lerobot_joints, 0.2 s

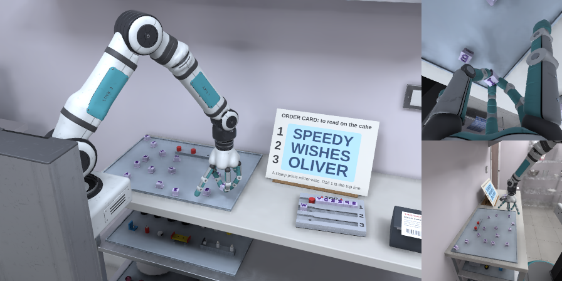R joints 34 33 111 0 36 77, 470 -273 53, 0 0 -100, -36 -93 0, 18, tips 0 -17 145, 101 -33 139, 10 14 146, -10 14 146, -99 -32 140. Torso joints 750. Base. Camera -716 -707 860, 83 34 -45, 37 -93 -2
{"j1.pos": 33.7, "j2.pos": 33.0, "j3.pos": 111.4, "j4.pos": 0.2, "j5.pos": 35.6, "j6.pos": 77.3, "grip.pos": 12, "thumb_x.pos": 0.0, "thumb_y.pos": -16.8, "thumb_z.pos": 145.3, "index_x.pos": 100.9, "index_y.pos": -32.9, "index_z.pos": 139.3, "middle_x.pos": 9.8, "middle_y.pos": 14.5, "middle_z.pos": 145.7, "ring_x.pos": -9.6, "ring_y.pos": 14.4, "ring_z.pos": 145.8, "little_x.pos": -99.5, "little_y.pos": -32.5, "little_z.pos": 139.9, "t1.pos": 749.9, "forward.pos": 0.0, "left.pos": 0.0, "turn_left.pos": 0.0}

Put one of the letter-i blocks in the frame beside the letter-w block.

{"j1.pos": 37.8, "j2.pos": 34.5, "j3.pos": 106.0, "j4.pos": 0.1, "j5.pos": 39.6, "j6.pos": 55.9, "grip.pos": 2, "thumb_x.pos": 0.0, "thumb_y.pos": -5.0, "thumb_z.pos": 138.3, "index_x.pos": 100.5, "index_y.pos": -32.7, "index_z.pos": 139.9, "middle_x.pos": 4.9, "middle_y.pos": 5.5, "middle_z.pos": 140.6, "ring_x.pos": -4.5, "ring_y.pos": 4.4, "ring_z.pos": 140.8, "little_x.pos": -95.5, "little_y.pos": -30.5, "little_z.pos": 142.9, "t1.pos": 749.9, "forward.pos": 0.0, "left.pos": 0.0, "turn_left.pos": 0.0}
